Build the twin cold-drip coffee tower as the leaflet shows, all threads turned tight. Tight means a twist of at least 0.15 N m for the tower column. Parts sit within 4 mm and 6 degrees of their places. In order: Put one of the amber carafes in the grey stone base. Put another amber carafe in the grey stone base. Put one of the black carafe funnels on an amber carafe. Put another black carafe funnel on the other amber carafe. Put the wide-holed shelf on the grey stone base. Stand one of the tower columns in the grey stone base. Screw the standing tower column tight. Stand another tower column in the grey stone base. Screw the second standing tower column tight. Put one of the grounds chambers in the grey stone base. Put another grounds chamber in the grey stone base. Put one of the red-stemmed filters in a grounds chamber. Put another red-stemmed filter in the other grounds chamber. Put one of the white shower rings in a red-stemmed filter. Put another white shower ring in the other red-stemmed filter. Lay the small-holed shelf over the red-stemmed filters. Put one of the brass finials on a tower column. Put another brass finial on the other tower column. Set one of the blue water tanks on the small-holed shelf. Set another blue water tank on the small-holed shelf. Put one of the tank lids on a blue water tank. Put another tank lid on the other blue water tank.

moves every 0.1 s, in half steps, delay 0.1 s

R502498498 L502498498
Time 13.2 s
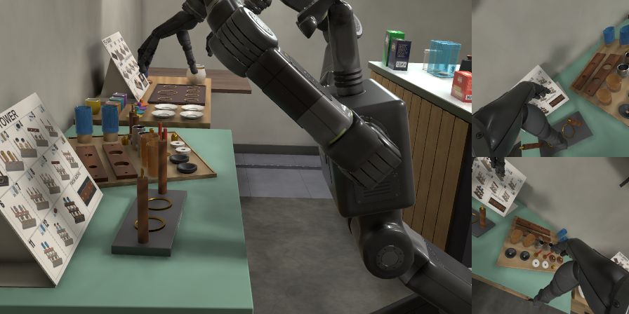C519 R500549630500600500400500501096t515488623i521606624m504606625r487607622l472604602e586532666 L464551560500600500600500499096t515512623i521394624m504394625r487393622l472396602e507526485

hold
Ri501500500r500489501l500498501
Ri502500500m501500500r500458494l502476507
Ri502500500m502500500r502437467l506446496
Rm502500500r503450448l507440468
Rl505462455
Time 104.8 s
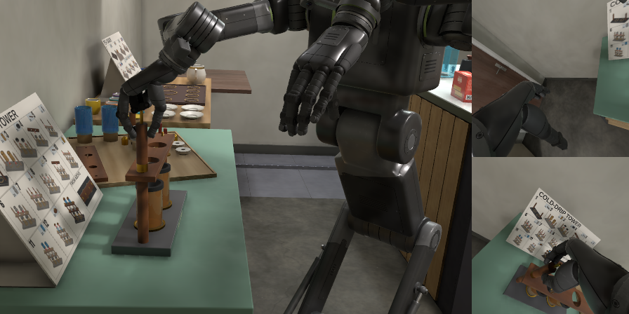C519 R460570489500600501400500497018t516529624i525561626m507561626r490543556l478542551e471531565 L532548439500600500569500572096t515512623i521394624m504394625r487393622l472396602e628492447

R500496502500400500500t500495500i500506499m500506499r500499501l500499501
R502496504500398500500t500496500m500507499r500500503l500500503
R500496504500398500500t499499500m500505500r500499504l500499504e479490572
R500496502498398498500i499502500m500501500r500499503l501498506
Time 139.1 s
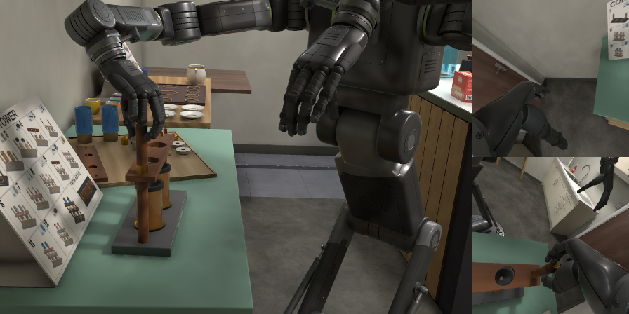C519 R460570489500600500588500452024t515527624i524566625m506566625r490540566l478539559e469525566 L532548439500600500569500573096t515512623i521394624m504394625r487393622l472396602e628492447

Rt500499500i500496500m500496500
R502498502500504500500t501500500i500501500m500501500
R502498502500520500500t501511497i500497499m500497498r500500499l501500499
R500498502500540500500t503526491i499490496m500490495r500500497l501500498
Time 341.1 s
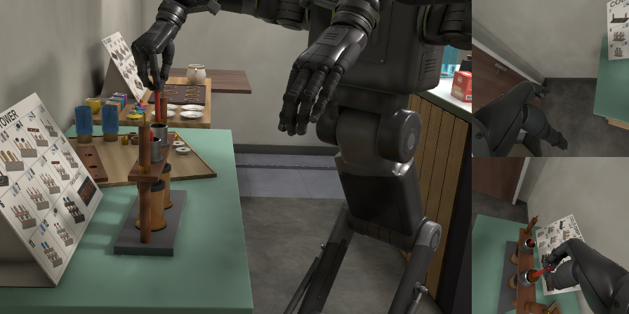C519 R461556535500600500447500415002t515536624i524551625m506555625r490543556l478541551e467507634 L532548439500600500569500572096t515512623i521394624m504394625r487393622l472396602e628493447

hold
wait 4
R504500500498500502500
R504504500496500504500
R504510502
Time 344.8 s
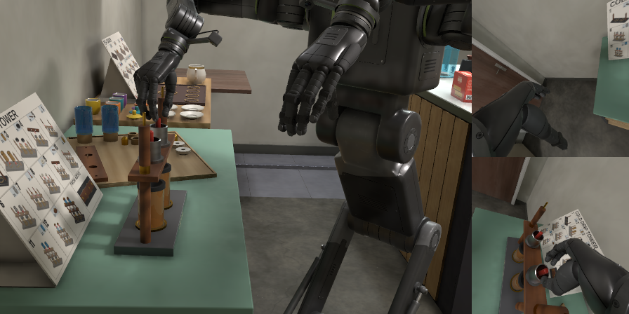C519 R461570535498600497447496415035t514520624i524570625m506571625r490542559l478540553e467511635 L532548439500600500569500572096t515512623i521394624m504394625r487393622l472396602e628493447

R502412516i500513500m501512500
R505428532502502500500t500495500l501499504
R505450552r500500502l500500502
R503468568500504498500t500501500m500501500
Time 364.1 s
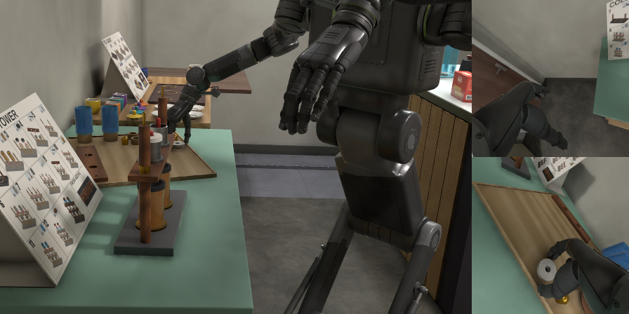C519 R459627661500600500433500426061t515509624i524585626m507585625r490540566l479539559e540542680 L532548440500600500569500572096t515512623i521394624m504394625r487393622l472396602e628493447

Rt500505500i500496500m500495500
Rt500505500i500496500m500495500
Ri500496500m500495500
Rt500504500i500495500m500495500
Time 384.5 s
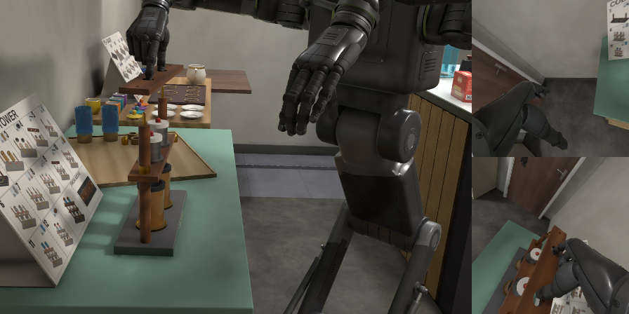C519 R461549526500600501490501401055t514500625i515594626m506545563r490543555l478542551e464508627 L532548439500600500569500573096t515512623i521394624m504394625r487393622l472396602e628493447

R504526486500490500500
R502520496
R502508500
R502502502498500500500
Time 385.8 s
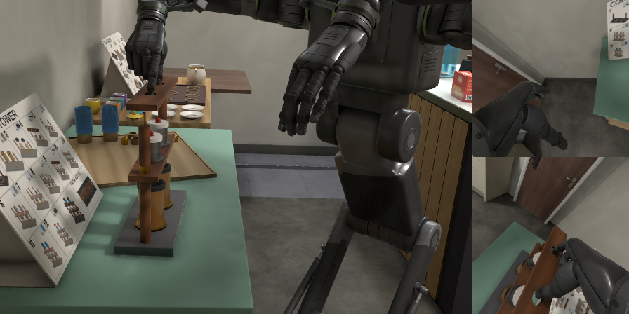C519 R461555521500600500499500400055t515500625i515594626m506545563r490543555l478542551e463509623 L532548439500600500569500572096t515512623i521394624m504394625r487393622l472396602e628493447

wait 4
R502498500500500502500
R502500500500498502500
R502500500500498502500
hold
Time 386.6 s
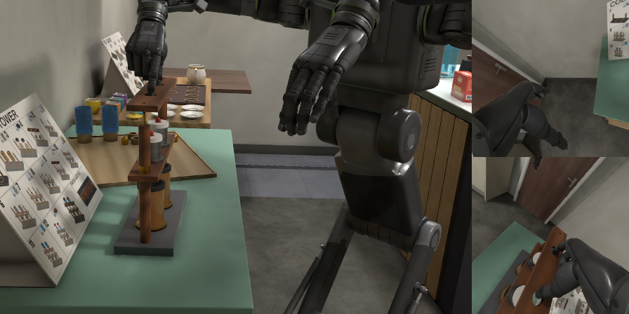C519 R461556521500600501499501400055t515499625i515594626m506545563r490543555l478542551e463509623 L532548439500600500569500572096t515512623i521394624m504394625r487393622l472396602e628493447

hold
R502498502
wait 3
R502504500498498500500
R502510500
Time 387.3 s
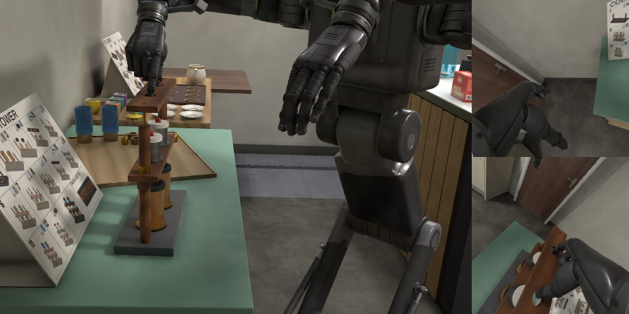C519 R461556521499600500500500400055t515499625i515594626m506545563r490543555l478542551e463509623 L532548439500600500569500572096t515512623i521394624m504394625r487393622l472396602e628493447

R502510502
R502506502
hold
R502500500
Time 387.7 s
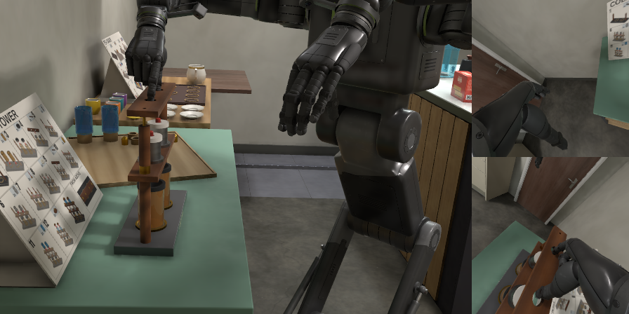C519 R461558521499600500500500400055t515499625i515594626m506545563r490543555l478542551e463510623 L532548439500600500569500572096t515512623i521394624m504394625r487393622l472396602e628493447

hold
hold
R502504502t500542496
R502512502
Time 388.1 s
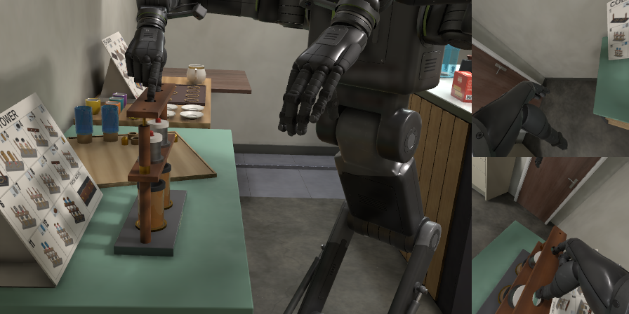C519 R461559521499600500500500400055t515499625i515594626m506545563r490543555l478542551e463510623 L532548439500600500569500572096t515512623i521394624m504394625r487393622l472396602e628493447

R504516502
R502516500
R502514500
R502510500
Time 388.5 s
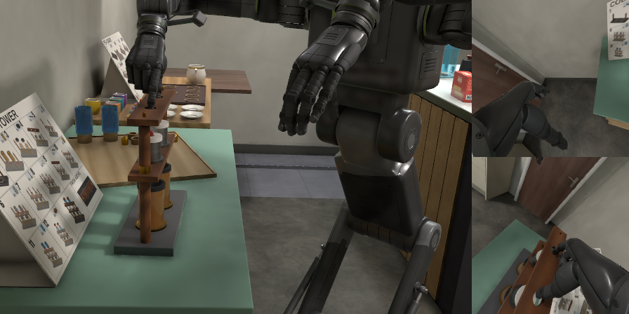C519 R461563521499600500500500400055t514500625i514594626m506545563r490543555l478542551e463512623 L532548439500600500569500572096t515512623i521394624m504394625r487393622l472396602e628493447

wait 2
Rt501531499i502469499
Rt500511501i501489501
R502500502t500499500i500501500
Rt500499500i500501500
Rt500499500i500502500
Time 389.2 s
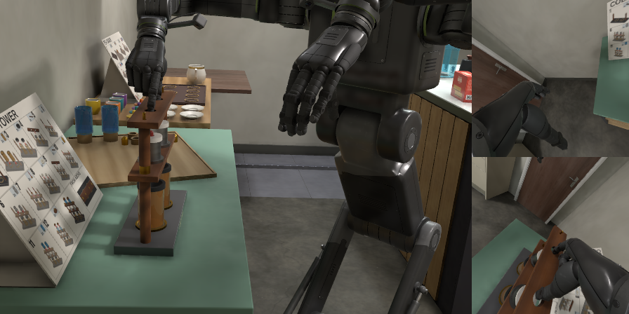C519 R461564521499600500500500400058t514497625i515596626m506545563r490543555l478542551e463512623 L532548439500600500569500572096t515512623i521394624m504394625r487393622l472396602e628493447

R502496502t500499500
R502484502t500498500i500502500
R502470500
R502452500i500502500m500500501r500499501l500500501
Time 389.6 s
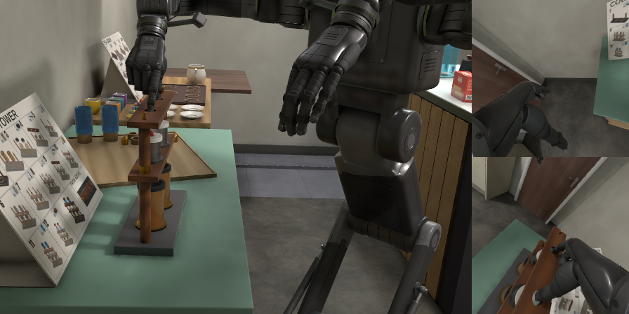C519 R461562521499600500500500400061t514495625i514598625m506545563r490543555l478542551e463512623 L532548439500600500569500572096t515512623i521394624m504394625r487393622l472396602e628493447

R502440500t500498500i500502500m500499505r500498504l500498504
R502446500t501498500i501502500m500498507r500497505l500499503e500480496
R502464502t501498500m500499507r500499506l500499504e500484496
R502476502m500500506e502488498
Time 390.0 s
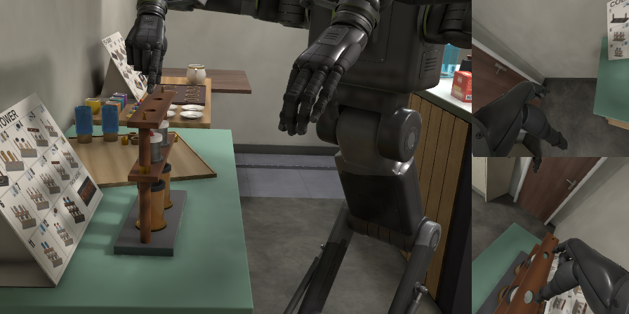C519 R461551521499600500500500400064t515493624i515601625m506543569r490540560l478541554e463509623 L532548439500600500569500572096t515512623i521394624m504394625r487393622l472396602e628492447

R502488502t500499500i500501500r500500502l501498504 Le500502502
R502492502r500500502
R502490500m500500501r500500502l501499503
Rr500500502
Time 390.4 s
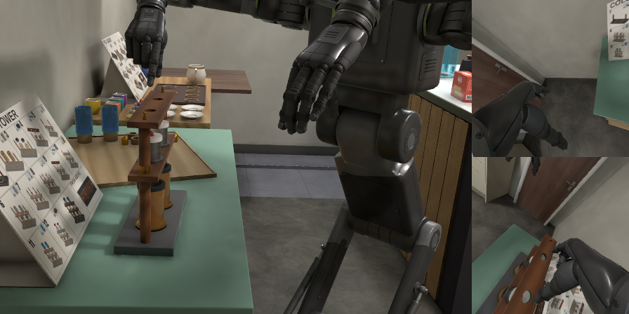C519 R461549521499600500500500400066t515492624i515601625m506544573r490540564l479539558e463506623 L532547439500600500569500572096t515512623i521394624m504394625r487393622l472396602e628492447

Rr500500502
hold
Rt500499500i501502500m500500505
Rt500498499i504503499m499505522
Rt500497499i507504499m499527543
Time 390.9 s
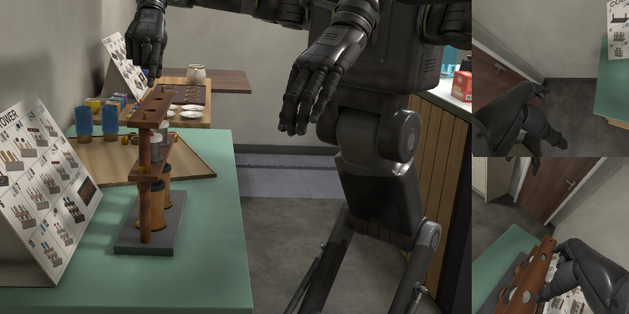C519 R461549521499600500500500400066t515491624i515601625m506543575r490540566l479539559e463506623 L532548439500600500569500572096t515512623i521394624m504394625r487393622l472396602e628492447

Ri507504499m500552543
Rt500498500m501555526
Rm501533507
Rm501516500
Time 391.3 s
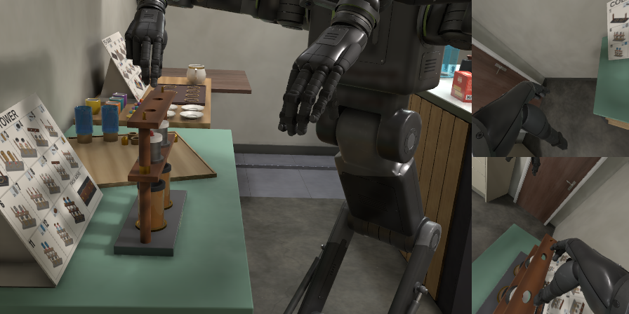C519 R461549521499600500500500400095t515489623i523606624m506590625r490540566l479539559e463506623 L532548439500600500569500572096t515512623i521394624m504394625r487393622l472396602e628492447

hold
hold
hold
hold
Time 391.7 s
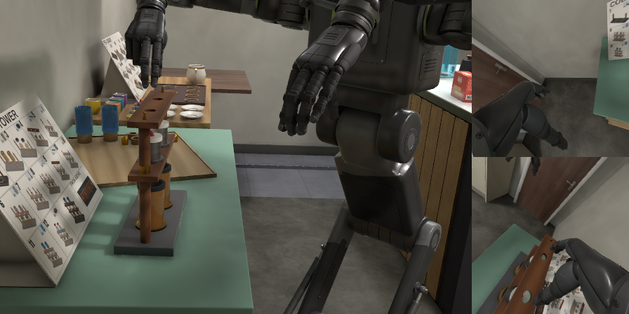C519 R461549521499600500500500400096t515488623i524606624m506606625r490540566l479539559e463506623 L532548439500600500569500572096t515512623i521394624m504394625r487393622l472396602e628492447

hold
R502498502t500502501i500498501
R498498512500506502500t500511502i500490502m500494500
R494498526500514500500t500517501i500484501m500488500
R489498546500526500500m500488500
R483498562500534500500t500509499i500491499m500488500
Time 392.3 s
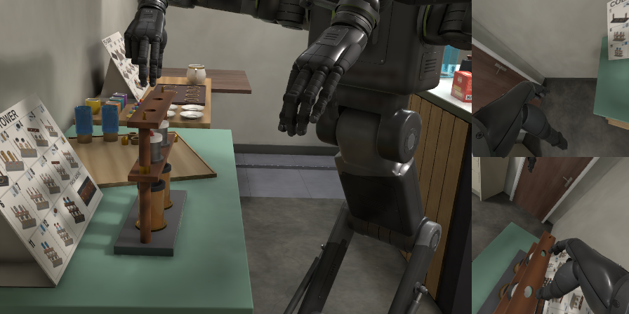C519 R460549525499600500493500400078t515502625i524592626m506597625r490540566l479539559e464506626 L532548439500600500569500572096t515512623i521394624m504394625r487393622l472396602e628492447

R481498568500536500500t500510500i500490500m500488500
R479498570500538500500t500513500i500487500m500488500
R479498568500538500500t500512500i500488500m500488500
R479498568500538500500t500504500i500495500m500489500
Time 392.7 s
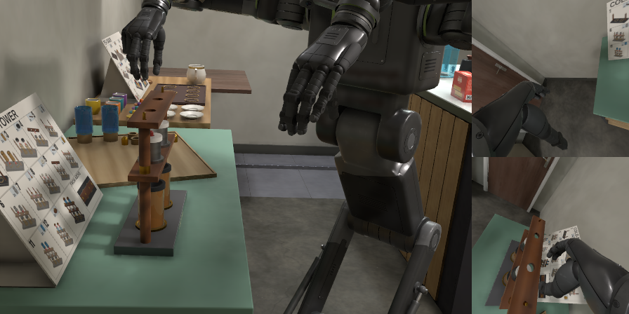C519 R455549540499600500465499406051t515515624i524579625m506582625r490540566l479539559e469509639 L532548439500600500569500573096t515512623i521394624m504394625r487393622l472396602e628492447

R481500568500538500500t500502500i500496500m500495500
R481504568500538500500t500502500i500498500m500496500
R481508566502538500500t500508499i500495499m500496499r500500499l500500499
R481512566502538500500t500501500i500499500m500499500r499500500l500500501
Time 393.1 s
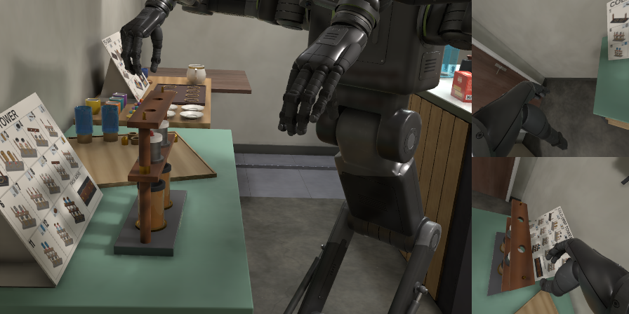C519 R450550554499600499440499420040t515519624i524573625m506574625r490540566l479539559e475512651 L532548439500600500569500572096t515512623i521394624m504394625r487393622l472396602e628492447

R481514564500538500500t500505499i500497499m500497499l501500500
R481518564500538500500t500498500i500502500m500501500r500500501l500500501
R481522564502538500500
R483524564502538500500t500497501i500502501
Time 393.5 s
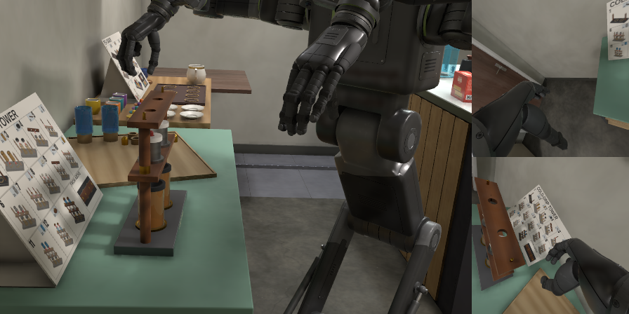C519 R446554569499600499420499440035t515522624i524572625m506572625r490540566l479539560e483515659 L532548439500600500569500572096t515512623i521394624m504394625r487393622l472396602e628492447

R483524564502538500500
R481524562500538500500
R481524562500538500500e528512519
R481524562500538500500
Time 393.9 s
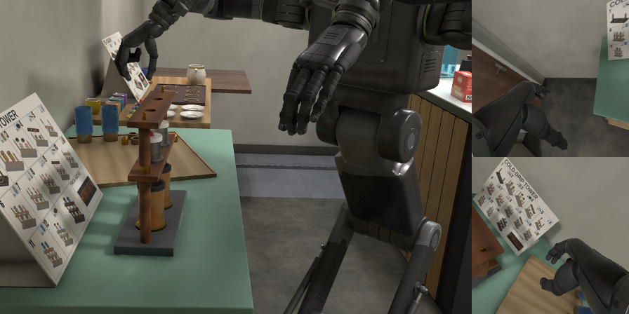C519 R441560583500600500406500466038t515520625i524573626m506573625r490540566l478539560e490516666 L532548439500600500569500572096t515512623i521394624m504394625r487393622l472396602e628492447

R481524562500538500500
R481526562502538500500
R481524562502538500500
R481524562502538500500
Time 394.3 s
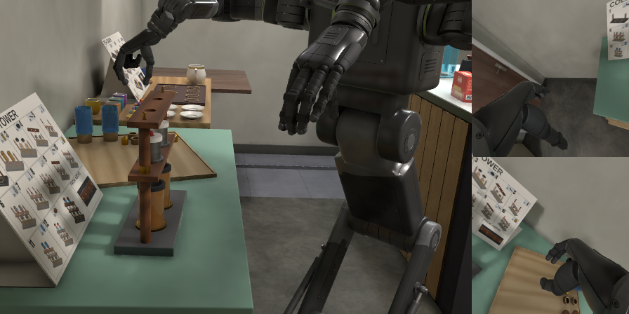C519 R437566597500600500400500494038t515520625i524573626m506573625r490540566l478539560e495518670 L532548439500600500569500572096t515512623i521394624m504394625r487393622l472396602e628492447

R481524562500538502500
R481524562500538502500e516504510
R481524564500538500500e512510506
R481524562500538500500
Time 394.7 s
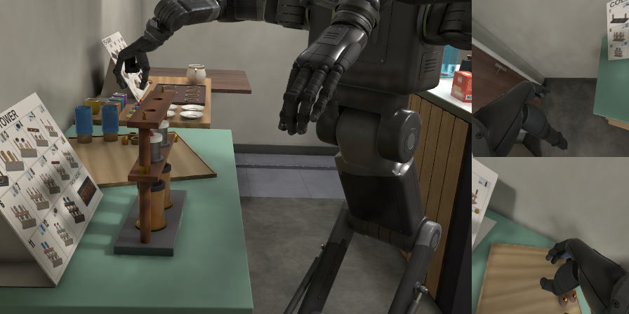C519 R432571611499600500403499522038t515520625i524573626m506573625r490540566l478539560e499518672 L532548439500600500569500572096t515512623i521394624m504394625r487393622l472396602e628492447

R481528562502540500500
R481528560502538500500
R483530556500538500500
R483534556500538500500
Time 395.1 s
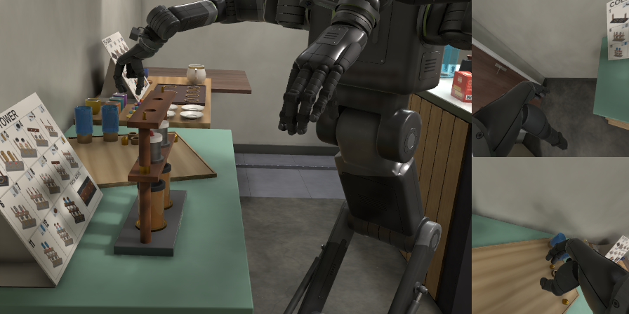C519 R428578624500600500413500549038t515520625i524573626m506573625r490540566l478539560e500518673 L532548439500600500569500572096t515512623i521394624m504394625r487393622l472396602e628492447

R483538554502538500500
R485538552502538500500
R485542550500538500500
R485546550500538500500
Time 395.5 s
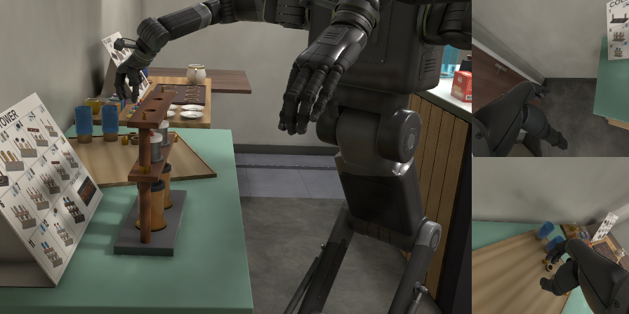C519 R424587636500600500431500572038t515520625i524573626m506573625r490540566l478539560e497518671 L532548439500600500569500572096t515512623i521394624m504394625r487393622l472396602e628492447

R485546548500538500500
R487544548500538502500
R485544548502538502500
R485546548502538500500
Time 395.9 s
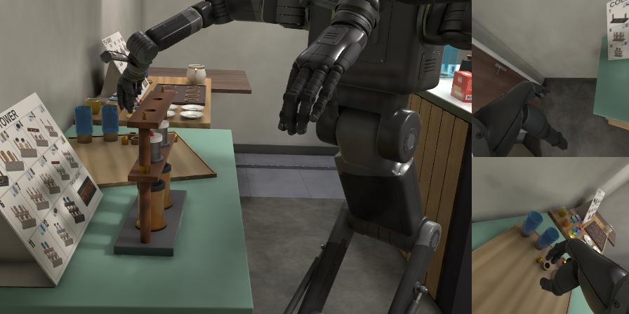C519 R421597647500600500454500589038t515520625i524573626m506573625r490540566l478539560e492517668 L532548439500600500569500572096t515512623i521394624m504394625r487393622l472396602e628492447

R485546548500538500500
R485546550500538500500
R487540544500534500500
R489536536500530500500
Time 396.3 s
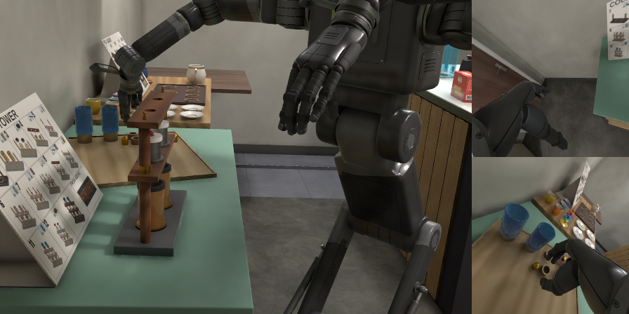C519 R417608658500600500481500598038t515520625i524573626m506573625r490540566l478539560e484517661 L532548439500600500569500572096t515512623i521394624m504394625r487393622l472396602e628492447

R492536526500522500500
R496536516502512500500
R500528508502506500500
R502516502
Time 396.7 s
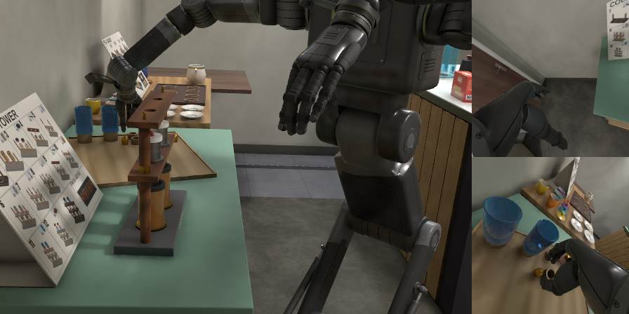C519 R415616663501600500495500600038t515520625i524573626m506573625r490540566l478539560e477518653 L532548439500600500569500572096t515512623i521394624m504394625r487393622l472396602e628492447

hold
hold
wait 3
R502498496
hold
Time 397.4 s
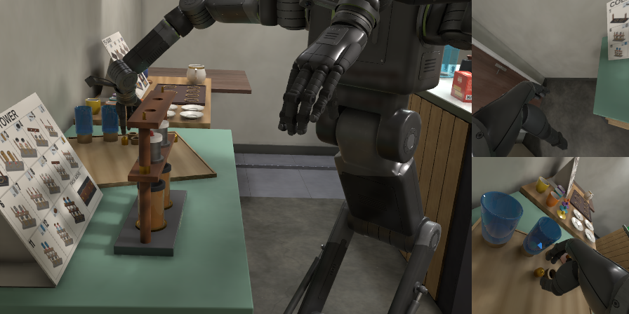C519 R415618663501600500495500600038t515520625i524573626m506573625r490540566l478539560e476519651 L532548439500600500569500573096t515512623i521394624m504394625r487393622l472396602e628492447

hold
R500496500
hold
R502500500
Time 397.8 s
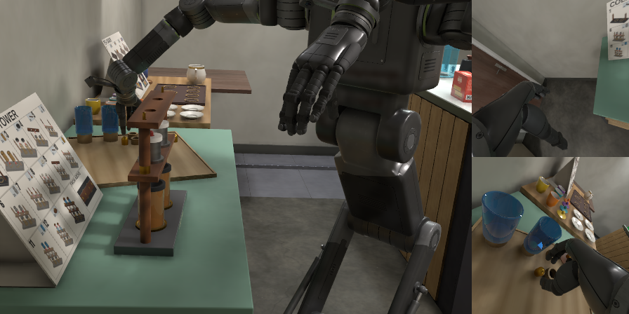C519 R415618663501600500495500600038t515520625i524573626m506573625r490540566l478539560e476519651 L532548439500600500569500572096t515512623i521394624m504394625r487393622l472396602e628492447

R502512500
R502524500
R502532500e490520480
R500534498e492522480
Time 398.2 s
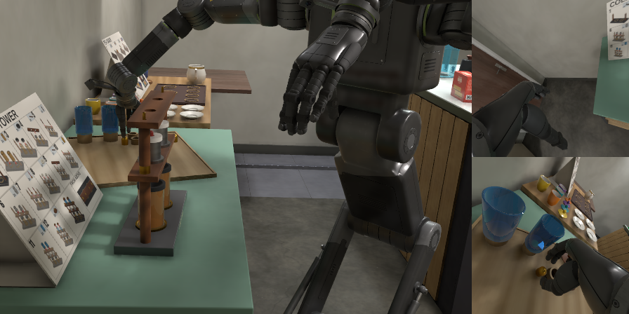C519 R415621663501600500495500600038t515520625i524573626m506573625r490540566l478539560e474520648 L532548439500600500569500572096t515512623i521394624m504394625r487393622l472396602e628492447

R502526500e494516484
R502512498e496508490
R502502500e500506498
Re502502500
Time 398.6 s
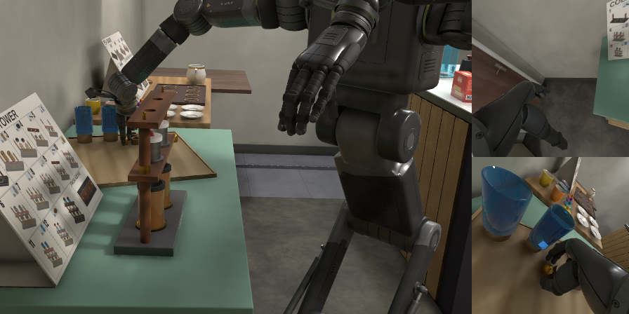C519 R415627663501600500495500600038t515520625i524573626m506573625r490540566l478539560e473524645 L532548439500600500569500572096t515512623i521394624m504394625r487393622l472396602e628492447

hold
hold
Rt500504500i500497500m500498501
Rt500506500i500495500m500496501
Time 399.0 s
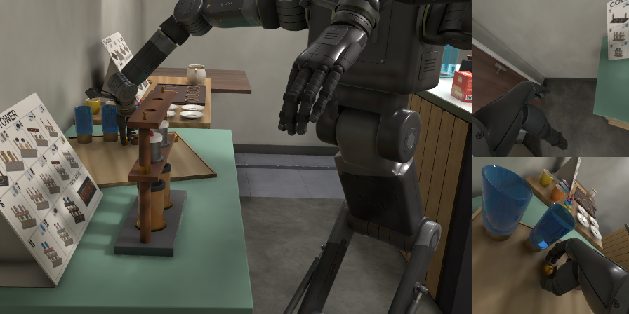C519 R415627663501600500495500600038t515520625i524573626m506573625r490540566l478539560e473524645 L532548439500600500569500573096t515512623i521394624m504394625r487393622l472396602e628492447

Rt500506500i500494500m500495500
Rt500505500i500494500m500494500
Rt500505500i500494500m500494500
Rt500505500i500494500m500494500
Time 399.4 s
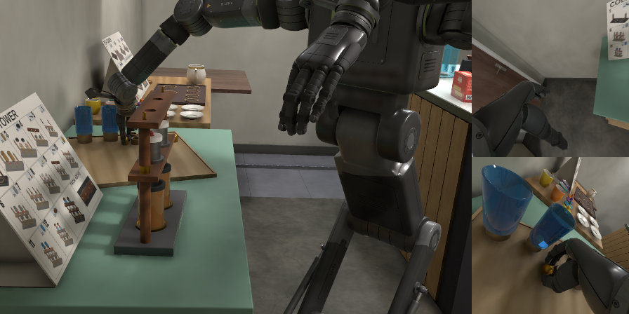C519 R415627663501600500495500600024t515527625i524566626m506567626r490540566l478539560e473524645 L532548439500600500569500572096t515512623i521394624m504394625r487393622l472396602e628492447

Rt500504500i500494500m500494500
Rt500505500i500494500m500494500
Rt500501499i500498499m500499499
Rt500507498i499497499m500497498r500500499l501500499
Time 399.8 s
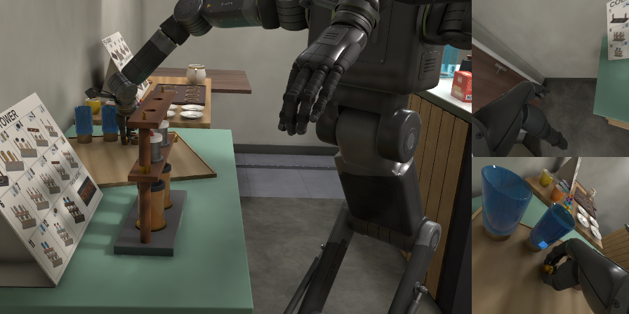C519 R415627663501600500495500600016t515530625i524560626m506561626r490540566l478539560e473524645 L532548439500600500569500572096t515512623i521394624m504394625r487393622l472396602e628492447

Rt501513496i499495498m500495497r500500497l501500497
Rt501516495i499494498m499493497
R502494500r500500497l501500497
R504480496500498502500i499493498m499492497r500500497l501500497
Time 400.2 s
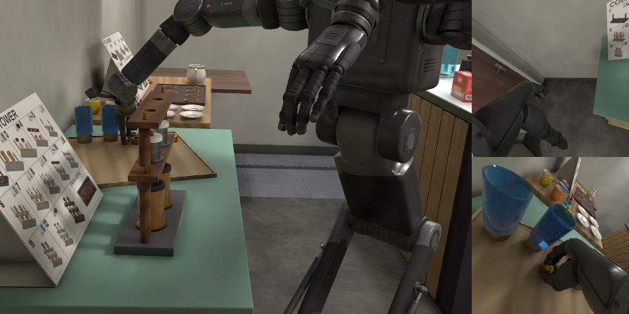C519 R415627663501600500495500600014t515532624i524560626m506561625r490540564l479539557e473524645 L532548439500600500569500572096t515512623i521394624m504394625r487393622l472396602e628492447

R506466488500496502500r500500497
R509454472500492500500t502513496i498492497r500500497l500500498
R513446456500488500500r500500497l500500498
R517436438500484500500
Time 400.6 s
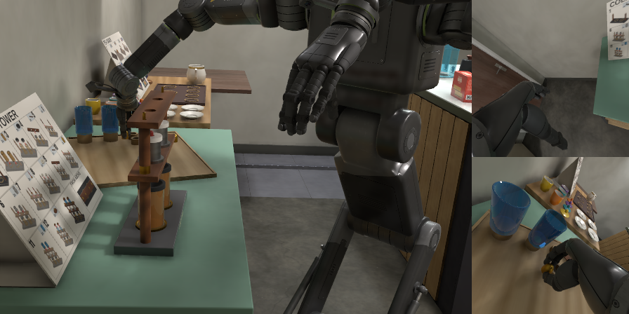C519 R416620659500600500491500600013t515533624i524560625m505560625r490540560l479539554e475521650 L532548439500600500569500572096t515512623i521394624m504394625r487393622l472396602e628492447

R521430426500480500500m501494497r500501497l500501498
R522426420500476500500
R522426420500476498500
R522426418500476498500
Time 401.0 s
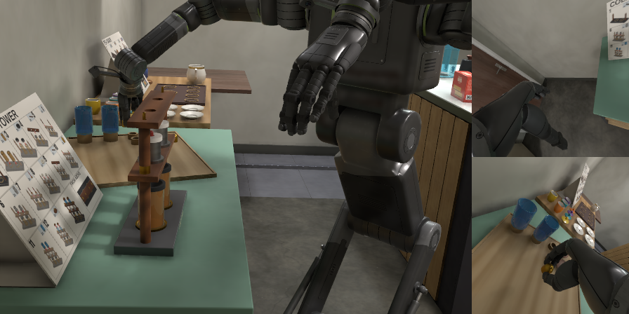C519 R420605643500600500475500597013t515532624i524560625m506560625r490541557l479540552e481517658 L532548439500600500569500573096t515512623i521394624m504394625r487393622l472396602e628492447

R522426416498476500500r499501499l500501499
R524430416500476500500
R524434414500476498500
R524438408500474498500r500502499l500501500
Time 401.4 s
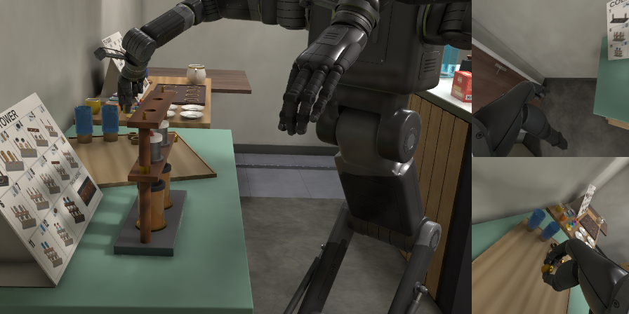C519 R425590625500600500458499591013t515533624i524560625m506561625r490542556l478541551e483515660 L532548439500600500569500572096t515512623i521394624m504394625r487393622l472396602e628492447

R526442405500474500500
R526448405500474500500
R526450401498472500500
R528456399500470498500
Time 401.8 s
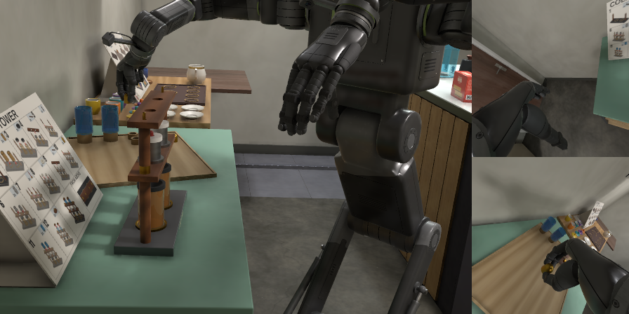C519 R430578605500600500441500581013t515533624i524560625m506561625r490543556l478542551e479515655 L532548439500600500569500572096t515512623i521394624m504394625r487393622l472396602e628492447

R528458399500470498500e463490449 Le502500500
R528458399500472500500
R528456399500472500500
R530460401500472500500
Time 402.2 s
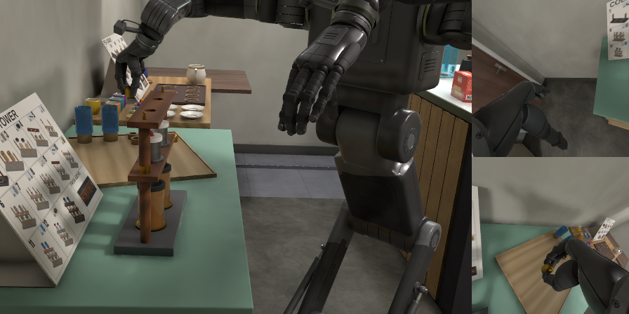C519 R436569583500600501425500566013t515533624i524560625m506561625r490543556l478542551e472513645 L532548439500600500569500572096t515512623i521394624m504394625r487393622l472396602e628492447

R528458399498472500500
R528458399498472500500
R528458399500470500500e475478426
R528458399500470500500e479474424
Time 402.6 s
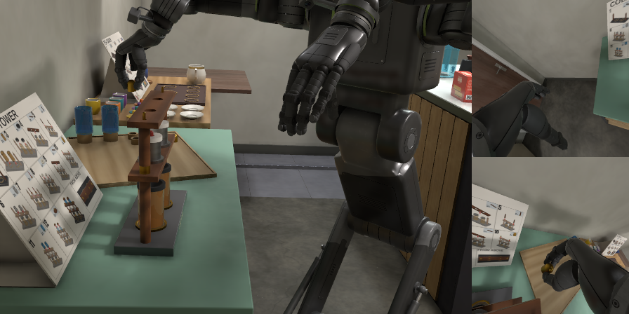C519 R442561561500600500413500549013t515532624i524560625m506561625r490543556l478542551e465511630 L532548439500600500569500573096t515512623i521394624m504394625r487393622l472396602e628492447

R528458399500470500500e484472418
R528464401500472500500
R530468399500470500500
R530470395498470500500
